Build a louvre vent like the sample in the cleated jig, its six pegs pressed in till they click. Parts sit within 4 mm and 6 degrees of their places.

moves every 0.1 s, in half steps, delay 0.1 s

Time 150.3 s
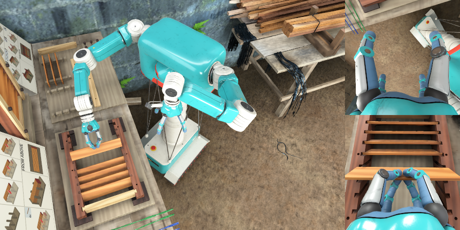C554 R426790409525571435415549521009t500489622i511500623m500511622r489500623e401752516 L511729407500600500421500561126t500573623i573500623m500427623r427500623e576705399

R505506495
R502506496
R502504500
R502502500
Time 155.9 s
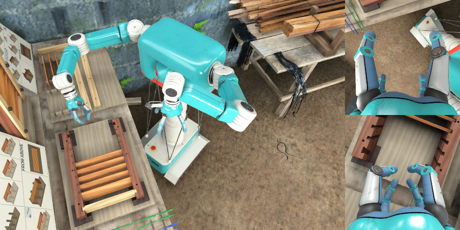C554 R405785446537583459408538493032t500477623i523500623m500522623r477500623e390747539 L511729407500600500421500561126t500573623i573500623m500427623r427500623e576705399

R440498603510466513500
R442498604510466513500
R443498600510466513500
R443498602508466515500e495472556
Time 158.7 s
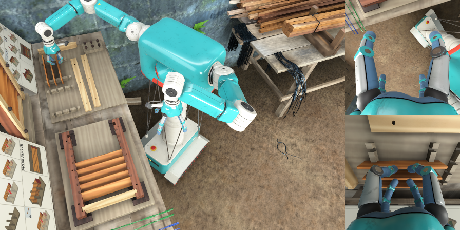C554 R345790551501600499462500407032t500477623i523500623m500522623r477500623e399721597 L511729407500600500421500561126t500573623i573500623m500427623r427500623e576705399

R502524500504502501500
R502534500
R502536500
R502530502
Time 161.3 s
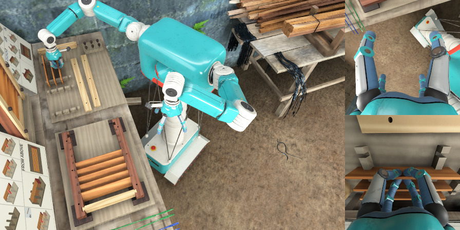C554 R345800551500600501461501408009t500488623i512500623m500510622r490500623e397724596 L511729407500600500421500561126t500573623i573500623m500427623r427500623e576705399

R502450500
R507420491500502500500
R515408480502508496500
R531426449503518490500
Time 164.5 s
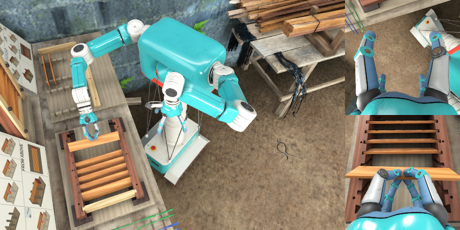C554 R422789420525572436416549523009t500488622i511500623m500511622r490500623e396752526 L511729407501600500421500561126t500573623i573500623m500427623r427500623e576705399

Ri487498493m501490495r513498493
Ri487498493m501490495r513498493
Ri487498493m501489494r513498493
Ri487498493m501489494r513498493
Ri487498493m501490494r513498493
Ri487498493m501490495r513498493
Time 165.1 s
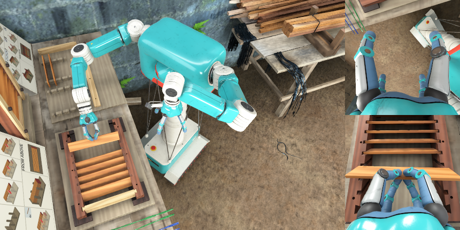C554 R422789420525572435416549523009t500488622i511500623m500511622r490500623e396752526 L511729407500600500421500561126t500573623i573500623m500427623r427500623e576705399

Ri487498493m501490495r513498493
Ri487498493m501490495r513498493
R502498500496496498500i487498493m501490494r513498493
R502500496495492495500i487498493m501490494r513498493
R503504494i487498493m501490495r512498493
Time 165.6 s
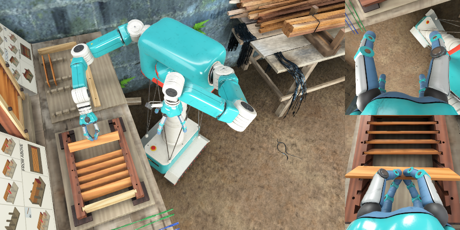C554 R422789420527571435416550521009t500488622i511500623m500511622r490500623e396753526 L511729407500600500421500561126t500573623i573500623m500427623r427500623e576705399

R503504492i487498493m501490495r512498493
R505506495i487498493m501490495r512498493
R505506495i487498493m501490495r513498493
R502506496i487498493m501490495r513498494
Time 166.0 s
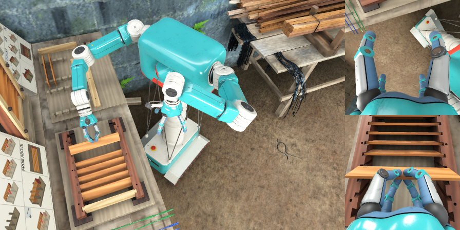C554 R422791418528570435416551519009t500489622i511500623m500511622r490500623e397755525 L511729407500600500421500561126t500573623i573500623m500427623r427500623e576705399

R502504498i487498493m501490495r512498494
R502504500t500509495i487498493m501490495r513498493
R502502500i487498493m501490495r513498493
R502502498i487498493m501490495r513498493
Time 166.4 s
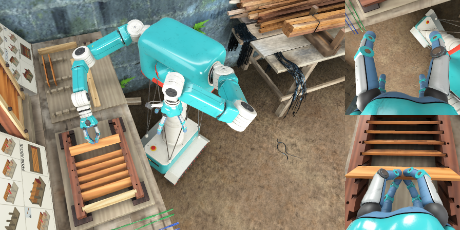C554 R423792417528570435416551519009t500489622i511500623m500511622r490500623e398755524 L511729407500600500421500561126t500573623i573500623m500427623r427500623e576705399

R503504494i487498493m501490495r513498493
R503506494i487498493m501490495r513498493
R503504494i487498493m501490495r513498493
R505506495i487498493m501490494r513498493
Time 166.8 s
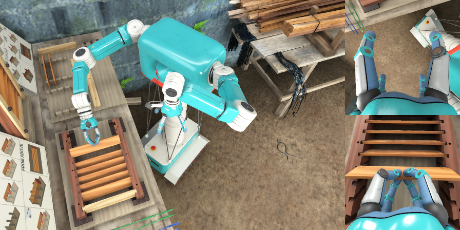C554 R423794416528570435416551519009t500489622i511500623m500511622r490500623e399756523 L511729407500600500421500561126t500573623i573500623m500427623r427500623e576705399

R505506493i487498493m501490494r513498493
R505506495i487498493m501490494r513498493
R505504495i487498493m501490495r513498493
R505504495i487498493m501490495r513498493
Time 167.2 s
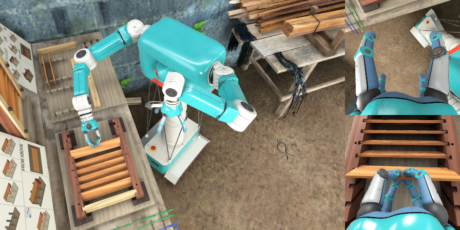C554 R424795414528570435416551519009t500489622i511500623m500511622r490500623e400757521 L511729407500600500421500561126t500573623i573500623m500427623r427500623e576705399

R505506493i487498493m501490495r513498493
R503506494i487498493m501490495r513498493
R503504494i487498493m501490495r513498493
R503506494i487498493m501490495r513498493
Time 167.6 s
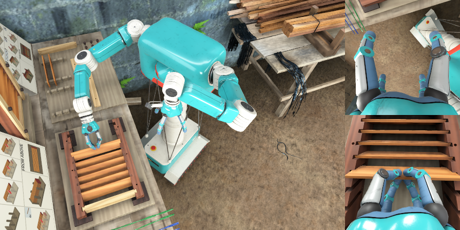C554 R424797413528570435416551519009t500489622i511500623m500511622r490500623e401758520 L511729407500600500421500561126t500573623i573500623m500427623r427500623e576705399

R505506495i487498493m501490495r513497493
R505506495i487498493m501490495r513497493
R505506495i487498493m501490495r513497493
R503506494i487497493m501490495r513497493
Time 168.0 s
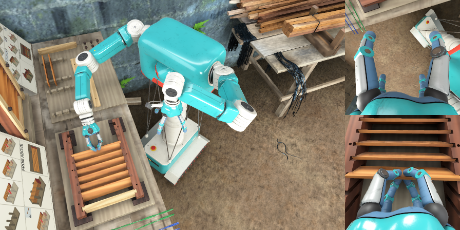C554 R425799411528570435416551519009t500489622i511500623m500511622r490500623e402759518 L511729407500600500421500561126t500573623i573500623m500427623r427500623e576705399

R503506494i487497493m501490495r513497493
R503504494i488497494m501490495r513497493
R502502496i488497494m501490495r513497493
Ri487497493m501490495r513497493
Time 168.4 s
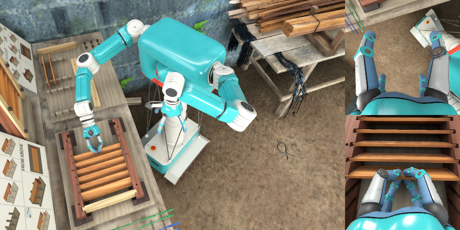C554 R426800410528570435416551519009t500489622i511500623m500511622r490500623e404760517 L511729407500600500421500561126t500573623i573500623m500427623r427500623e576705399

Ri487497493m501490495r513497493
Ri487497493m501490495r513497493
Ri487497493m501490495r513497493
Rt500507497i490498495m501492496r510498495
Rt500502499i497499499m500497499r503499499
Rt500499500i501500500m500501500r499500500
Rt500498500i502500500m500502500r498500500
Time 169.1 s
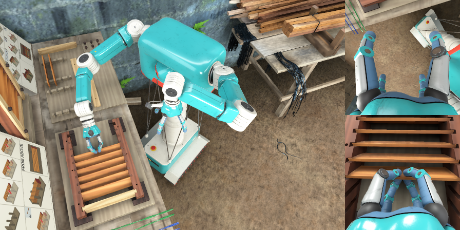C554 R426800409528570435416551519010t500488623i512500623m500511623r489500624e404760516 L511729407500600500421500561126t500573623i573500623m500427623r427500623e576705399

Rt500497500i503500500m500503500r497500500
Rt500496500i504500500m500504500r496500500
Rt500490500i509500500m500510500r488500499
Ri509500500r490500499
Rt500495500i506500500r493500500
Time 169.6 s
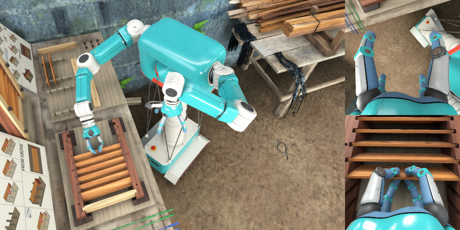C554 R426801409528570435416551519021t500482623i517500623m500516623r484500623e404760516 L511729407500600500421500561126t500573623i573500623m500427623r427500623e576705399

hold
R501494504t500501500
R496480516
R488462533
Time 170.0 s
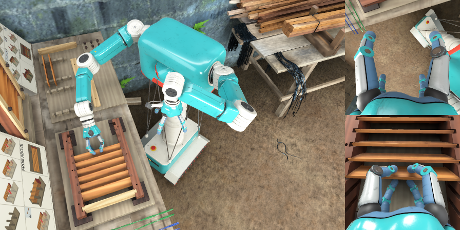C554 R426800410528570435416551519032t500477623i523500623m500523623r477500623e404760516 L511729407500600500421500561126t500573623i573500623m500427623r427500623e576705399

R480438550500498500500
R470424565502496500500e456458557
R455436581506486503500e457458565
R444462594511474505500
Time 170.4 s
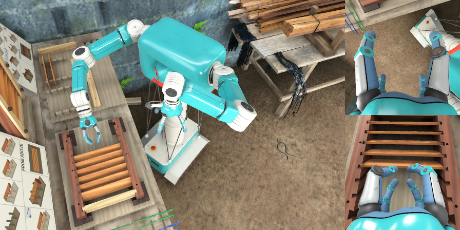C554 R421789419529571435416551518032t500478623i523500623m500523623r477500623e397754526 L511729407500600500421500561126t500573623i573500623m500427623r427500623e576705399

R437482599513466508500
R435492601515464510500
R433498600515462512500
R433498600515462512500
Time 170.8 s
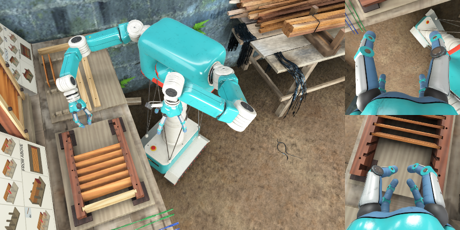C554 R408784440537578449411545504032t500478623i523500623m500523623r477500623e390749539 L511729407500600500421500561126t500573623i573500623m500427623r427500623e576705399

R433498600512464514500
R435498601512464514500
R435498601512462516500e493474541
R435498601510462515500e494472544
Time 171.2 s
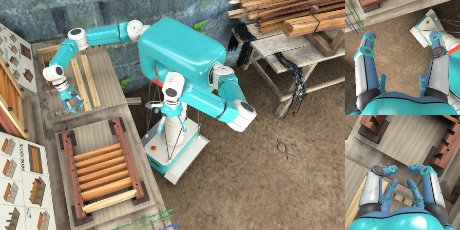C554 R394785462540586467409537483032t500478623i523500623m500523623r477500623e388745550 L511729407500600500421500561126t500573623i573500623m500427623r427500623e576705399

R435498601508464515500
R435498601508464517500
R435496601508464519500
R435498601506464519500
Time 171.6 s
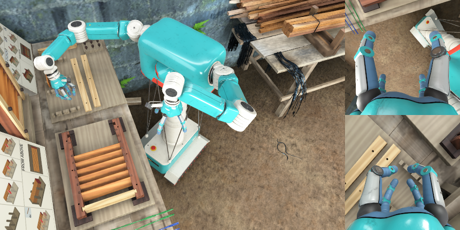C554 R379785484537592484413528460032t500478623i523500623m500523623r477500623e387740559 L511729407500600500421500561126t500573623i573500623m500427623r427500623e576705399

R435498599504464519500
R435498601504462519500
R435498603504462519500
R435498603501464520500
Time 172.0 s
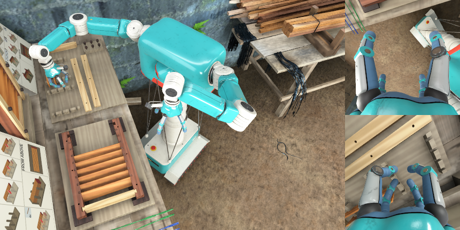C554 R365785505527596495423518439032t500478623i523500623m500523623r477500623e388736570 L511729407500600500421500561126t500573623i573500623m500427623r427500623e576705399

R435498603499464520500e515472556
R435498603497464520500e515468552
R435498603497464520500
R437500601498464518500
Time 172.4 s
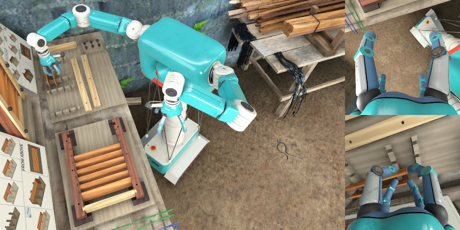C554 R350785527513599500440508420032t500478623i523500623m500523623r477500623e391730582 L511729407500600500421500561126t500573623i573500623m500427623r427500623e576705399

R444502588496468516500
R457508567496474512500
R475516541499484508500
R490522517499494504500
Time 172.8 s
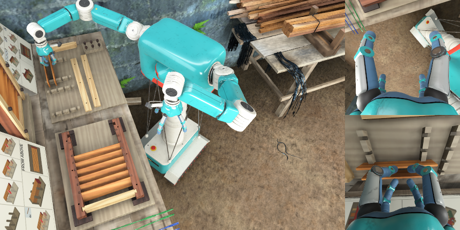C554 R338787546502600500460501408032t500478623i523500623m500523623r477500623e394727590 L511729407500600500421500561126t500573623i573500623m500427623r427500623e576706400

R499514504
R502504500
hold
hold
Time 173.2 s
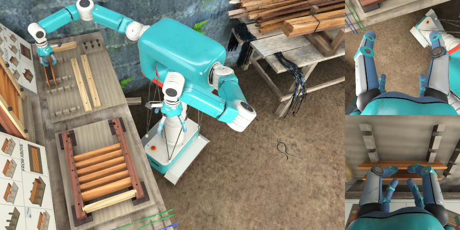C554 R337790548501600499462500407032t500478623i523500623m500523623r477500623e394727591 L511729407500600500421500561126t500573623i573500623m500427623r427500623e576706399

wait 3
R502510500502500500500
R502524500504502501500
R500536500
R500536502
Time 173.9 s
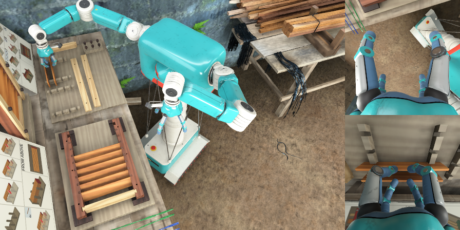C554 R337793548501600501462501408032t500478623i523500623m500523623r477500623e394729590 L511729407500600500421500561126t500573623i573500623m500427623r427500623e576706400

R502530502
R502520502500500502500
R500510500
hold
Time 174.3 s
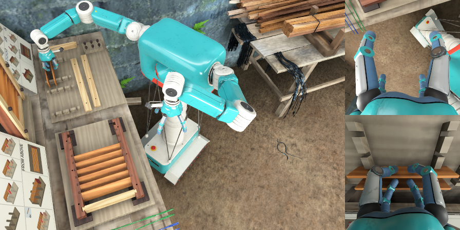C554 R337800548500600501462501408032t500478623i523500623m500523623r477500623e394731590 L511729407500600500421500561126t500573623i573500623m500427623r427500623e576706399

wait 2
Rt500504500i495500500m500496500r505500500
hold
Rt500504500i495500500m500496500r505500500
Rt500504500i495500500m500496500r506500500
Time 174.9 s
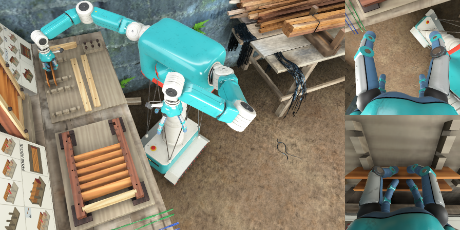C554 R337800548500600501462501408027t500480623i520500623m500521623r480500623e393732590 L511729407500600500421500561126t500573623i573500623m500427623r427500623e576706399

R502498502t500504500i495500500m500496500r506500500
Rt500504500i495500500m500496500r506500500
Rt500504500i495500500m500495500r506500500
Rt500504500i495500500m500495500r506500499
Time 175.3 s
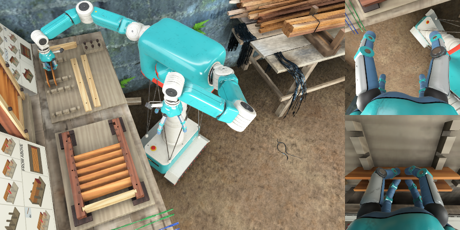C554 R337800548500600501462501408018t500485623i515500623m500516623r486500624e394732590 L511729407500600500421500561126t500573623i573500623m500427623r427500623e576706399

Rt500505500m500495500r501500499
Rt500499500i500500499m500495500
Rt500502498i495500497m500497498r506500497
Rt500506497i490500495m500492496r512500495
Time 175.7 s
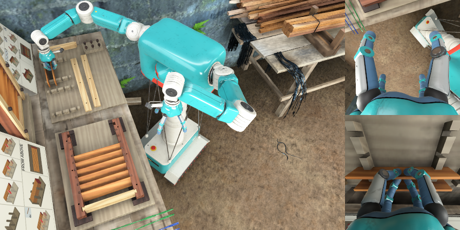C554 R337800548500600501462501408012t500487624i513500624m500512624r487500624e394732590 L511729407500600500421500561126t500573623i573500623m500427623r427500623e576706399

Rt500510495i485500493m500488493r516500492
Ri485500492m500488493
Rr515500492
Ri486500493
hold
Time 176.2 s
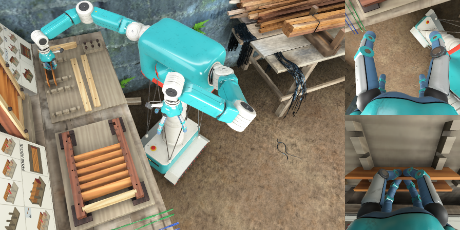C554 R337800548500600501462501408009t500489623i511500623m500511622r489500623e394732590 L511729407500600500421500561126t500573623i573500623m500427623r427500623e576706400

hold
R500474500
R502446500
R507416493500504498500
R517404478501510494500
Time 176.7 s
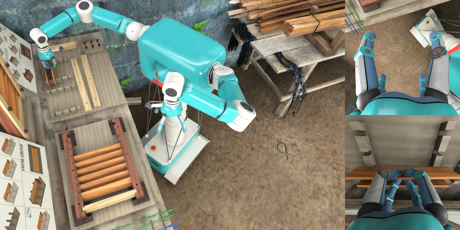C554 R337795548500600501462501408009t500489623i511500623m500511622r489500623e394730590 L511729407501600500421500561126t500573623i573500623m500427623r427500623e576706400

R537426448503522490500
R557462419504532484500
R567488404505538480500
R569498400503540480500e480520449
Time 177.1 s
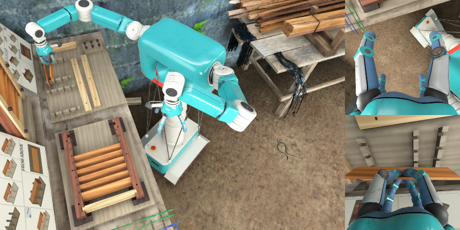C554 R344781537507600503449506414009t500489623i511500623m500511622r490500623e392727586 L511729407500600500421500561126t500573623i573500623m500427623r427500623e576706400

R569502402501540480500e484516450 Le502494500
R571502402499540480500
R571504402499540480500r514499493
R569500402497540479500
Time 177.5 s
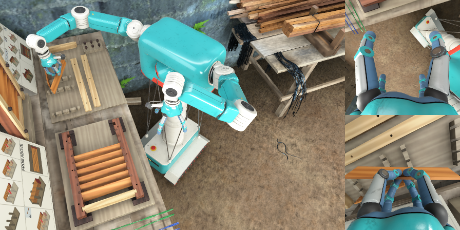C554 R359781515522598500427516433009t500489623i511500623m500511622r490500623e389732575 L511729407501600500421500561126t500573623i573500623m500427623r427500623e576705400

R569500404494540481500
R569500402494540481500
R569502402492540481500
R569502404490540483500
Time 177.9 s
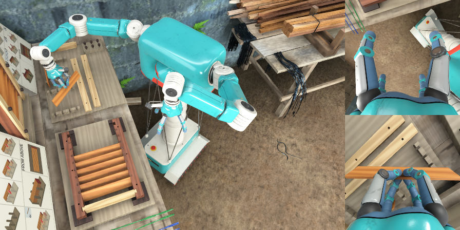C554 R374782494534594489414526456009t500489623i511500623m500511622r490500623e387737565 L511729407500600500421500561126t500573623i573500623m500427623r427500623e576705400

R570502406490540485500e500518470
R570502406488542484500e500514470
R571502404488540484500
R569502404486540484500i486499493r514499493
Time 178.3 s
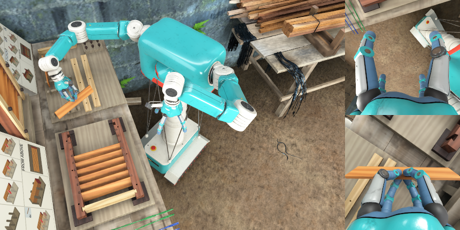C554 R389783472538588471408534481009t500489623i511500623m500511622r490500623e387741558 L511729407500600500421500561126t500573623i573500623m500427623r427500623e576705400

R571502404484542486500i486499493r514499493
R571502404483542488500i486499492r514499492
R571502404483540490500i486499492r514499492
R568502406483538492500i486499492r514499492
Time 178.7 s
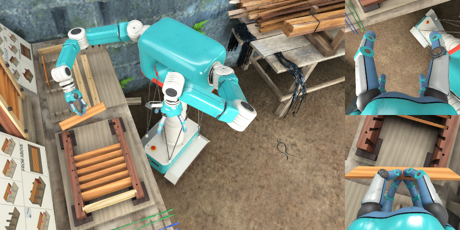C554 R404784451535580451410543505009t500489623i511500623m500511622r490500624e388747549 L511729407500600500421500561126t500573623i573500623m500427623r427500623e576705400

R561506419485532492500i487499493r514499493
R547510433489524495500i487498493r514498493
R528516455494514497500i487498493r514498493
R513516473i487498492r514498492
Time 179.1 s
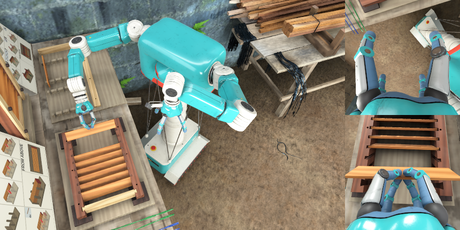C554 R417786432527572436415549520009t500489623i511500623m500511622r490500624e391751538 L511729407500600500421500561126t500573623i573500623m500427623r427500623e576705400

R505510489i487498492r514498492
Ri487498492r514498492
Ri487498493m499489494r514498493
Ri487498493m499489494r514498493
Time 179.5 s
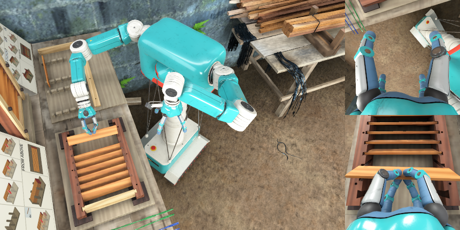C554 R419789429526571435416550522009t500489623i511500623m500511622r490500623e393753535 L511729407500600500421500561126t500573623i573500623m500427623r427500623e576705400

Ri487498493m499489494r514498492
Ri487498493m499489494r514498492
Ri487498493m499489494r514498492
Ri487498493m499489494r514498492
Ri487498493m499489494r514498492
Rt500509495i487498493m499489494r514498492
Ri487498493m499489494r514498492
R500498500498496500500i487498493m499489494r514498492
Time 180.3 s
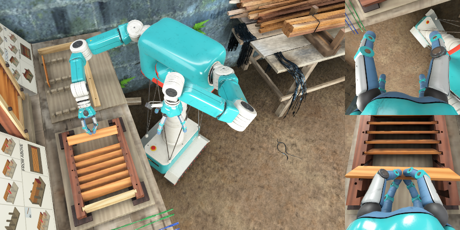C554 R418789429525572435416550522009t500489623i511500623m500511622r490500623e393753535 L511729407500600500421500561126t500573623i573500623m500427623r427500623e576705400

R501498496498494498500i487498493m499489494r514498492
R503502494500496498500i487498493m499489494r514498492
R505504495i487498493m499489494r514498492
R507506495i487498493m499489494r514498492
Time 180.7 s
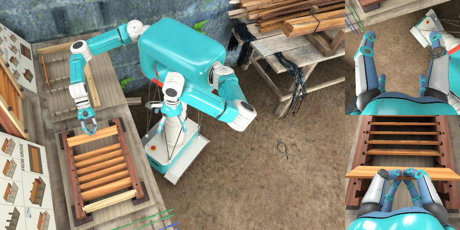C554 R419789428528571435416551519009t500489623i511500623m500511622r490500623e393754534 L511729407500600500421500561126t500573623i573500623m500427623r427500623e576705400

R505504495i487498493m499489494r514498492
R502506496i487498493m499489494r514498492
R500506498i487498493m499489494r514498492
R502504500i487498493m499489494r514498492
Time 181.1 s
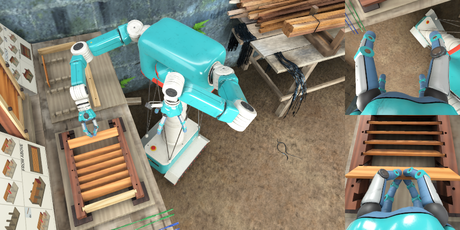C554 R419791426528571435416551519009t500489623i511500623m500511622r490500623e394755533 L511729407500600500421500561126t500573623i573500623m500427623r427500623e576705400

R502502498i487498493m499489494r514498492
R502504496i487498493m499489494r514498492
R502504496i487498493m499489494r514498492
R505504495i487498493m499489494r514498492
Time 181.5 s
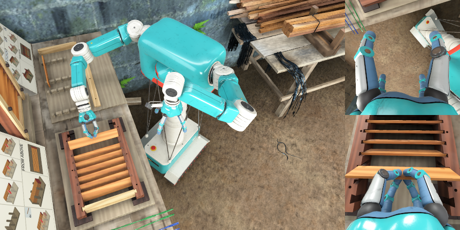C554 R419793426528571435416551519009t500489623i511500623m500511622r490500623e394756532 L511729407500600500421500561126t500573623i573500623m500427623r427500623e576705400

R505506495i487498493m499489494r514498492
R505506495i487498493m499489494r514498492
R503506494i487498493m499489494r514498492e503498492
R503504492i487497493m499489494r514497492
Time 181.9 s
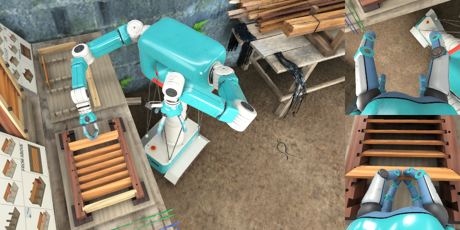C554 R420794424528571435416551519009t500489623i511500623m500511622r490500623e395757530 L511729407500600500421500561126t500573623i573500623m500427623r427500623e576705400

R505504493i487497493m499489494r514497492
R505506495i487497493m499489494r514497492
R505504495i487497493m499489494r514497492
R503504494i487497493r514497492
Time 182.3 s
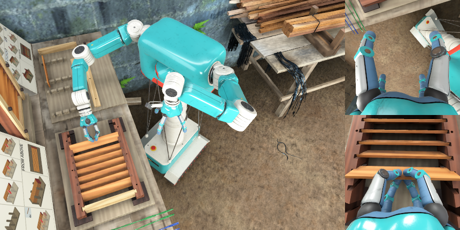C554 R421796422528571435416551519009t500489623i511500623m500511622r490500623e396757529 L511729407501600500421500561126t500573623i573500623m500427623r427500623e576705400

R503506492i487497493r514497492
R505506493i487497493r514497492
R505504495i487497493m499490494r514497492
R503504494i487497493m499490494r514497492
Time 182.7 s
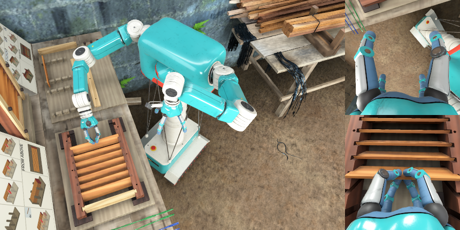C554 R422798421528571436416551519009t500489623i511500623m500511622r490500623e397758527 L511729407500600500421500561126t500573623i573500623m500427623r427500623e576705400

R503504494i487497493r514497492
R505506495i487497493r514497492
R505506495i487497493r514497492
R502504496i488497493r514497492
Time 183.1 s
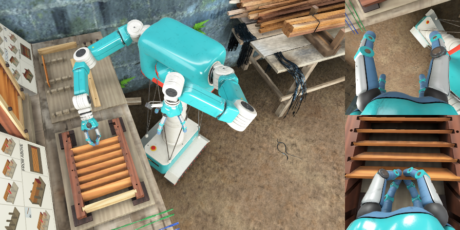C554 R422800419528571435416551519009t500489623i511500623m500511622r490500623e398759526 L511729407500600500421500561126t500573623i573500623m500427623r427500623e576705400

R502502498i488497493r514497492
Ri488497493r514497492
Ri487497494m499490495r514497492
Ri487497494m499490495r514497492
Ri487497494m499490495r514497492
R500498500t500507496i490498495m500492496r511498494
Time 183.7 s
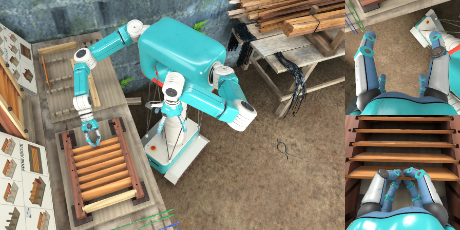C554 R422800418528571435416551519009t500489622i511500623m500511622r490500623e399759525 L511729407500600500421500561126t500573623i573500623m500427623r427500623e576705400

Rt500502499i497499499m500497499r504499499
Rt500499500i501500500m500501500r499500500
Rt500498500i502500500m500502500r498500500
Rt500497499i503500499m500503499r497500499
Rt500496500i504500500m500504500r496500500
